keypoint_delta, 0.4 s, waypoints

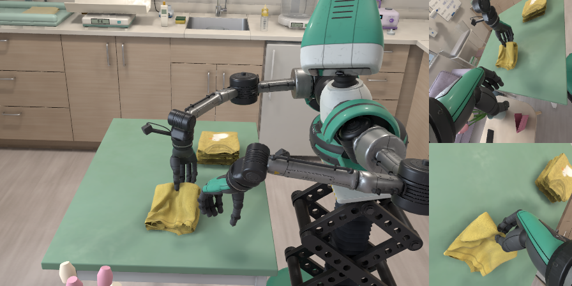R -92 778 1214, 0 87 -50, 1 49 87, 1, tips 17 43 122, 22 60 126, 4 58 125, -13 53 122, -28 55 110. L 43 663 918, 1 100 0, 62 0 -78, 39, tips 15 -20 124, 21 -74 125, 4 -74 125, -12 -75 122, -27 -76 109. Base. Camera 850, 1 46 89, 100 -3 0

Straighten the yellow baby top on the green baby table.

R499457493502503504502499497t502522489i498482493m500492496r500500500l500500500 L500500500503499497497499504t500500500m500500500r500500500l500500500 B500500500
